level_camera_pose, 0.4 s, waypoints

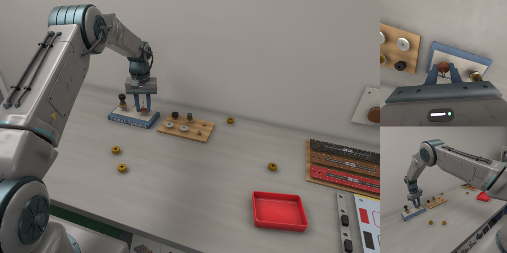R -164 559 889, 0 100 -1, -100 0 -5, 29. Base. Camera 1435, 2 58 81, 100 -3 0
R459640472500600499400500495029 B500500500

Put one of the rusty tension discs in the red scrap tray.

R459636472500600499400500495023
